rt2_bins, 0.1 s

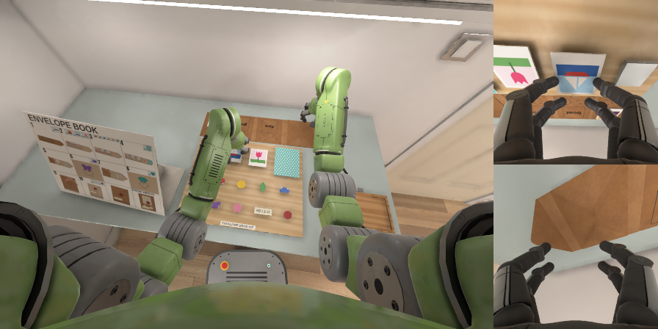R 652 -292 81, 30 -17 -94, 50 87 0, 74, tips 18 -45 146, 18 44 146, -18 45 146, -18 -45 146. L 541 48 50, 35 -4 -94, 13 99 0, 51, tips 18 33 146, 18 -34 147, -18 -23 145, -18 23 145. Base. Head 0 60. Camera 101 -1 681, 50 0 -87, 0 -100 0

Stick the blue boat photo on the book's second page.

0 120 144 127 128 128 135 106 128 128 128 128 128 128 128 128 128 128 128 128 145 126 130 128 128 128 182 128 128 128 128 128 128 128 128 128 128 128 128 128 128 128 128 128
